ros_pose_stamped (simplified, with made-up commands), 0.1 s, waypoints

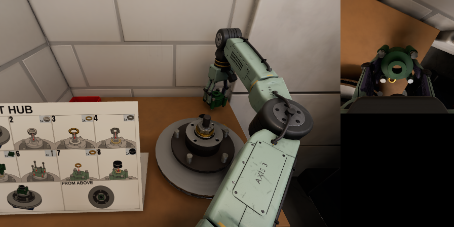R 855 -161 82, 0 0 -100, 43 -91 0, 71. Base. Camera 242 5 488, 76 5 -65, 7 -100 0
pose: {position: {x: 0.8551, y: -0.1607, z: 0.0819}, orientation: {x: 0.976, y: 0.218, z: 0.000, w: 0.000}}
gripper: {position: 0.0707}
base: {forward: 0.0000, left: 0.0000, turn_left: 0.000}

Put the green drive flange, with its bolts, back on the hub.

pose: {position: {x: 0.8518, y: -0.1591, z: 0.1191}, orientation: {x: 0.966, y: 0.260, z: -0.001, w: 0.001}}
gripper: {position: 0.0568}
base: {forward: 0.0001, left: 0.0001, turn_left: 0.000}
